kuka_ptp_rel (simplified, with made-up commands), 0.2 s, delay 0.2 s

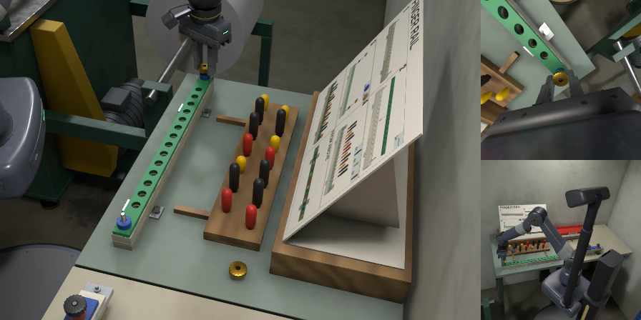R joints -28 52 78 0 50 166, 510 239 72, 0 0 -100, -67 74 0, 28. Torso joints 514. Base. Camera 389 -804 745, 15 72 -67, 99 -16 4

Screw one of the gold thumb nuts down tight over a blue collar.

PTP_REL {A1 0.09, A2 0.01, A3 -0.01, A4 0.08, A5 0.09, A6 -1.13}
GRIP(43.3)
